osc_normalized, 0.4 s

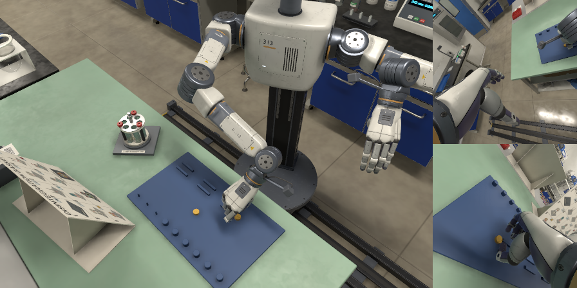R 627 9 28, -2 -19 -98, 91 -42 6, 17, tips 17 25 106, 17 69 108, 7 44 74, -10 40 66, -21 39 60. L 448 330 258, 0 0 -100, -100 0 0, 96, tips 15 12 123, 21 -105 124, 4 -107 125, -13 -106 122, -28 -105 102. Base. Camera 1176 218 1008, -61 -29 -74, -37 93 -6

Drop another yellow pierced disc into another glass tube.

[-0.006, -0.002, -0.056, 0.002, -0.007, 0.000, 0.65, 0.000, 0.000, 0.000, 0.000, 0.000, 0.000, 0.000, 0.000, 0.000, 0.000, 0.000, 0.000, 0.000, 0.000, 0.000, 0.000, 0.000, 0.000, 0.000, 0.000, 0.000, -1.00, 0.000, 0.000, 0.000, 0.000, 0.000, 0.000, 0.000, 0.000, 0.000, 0.000, 0.000, 0.000, 0.000, 0.000, 0.000, 0.000, 0.000, 0.000]
